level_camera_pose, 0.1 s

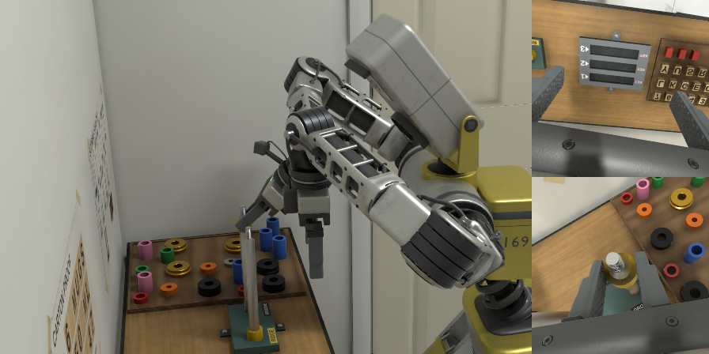R -76 717 1561, -70 70 16, 22 0 98, 30. L 48 623 1221, 0 100 0, 1 0 -100, 110. Base. Camera 945, -2 37 93, 100 5 0
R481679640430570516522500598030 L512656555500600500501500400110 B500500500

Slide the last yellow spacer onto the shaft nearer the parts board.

R481692640430570516522500598021
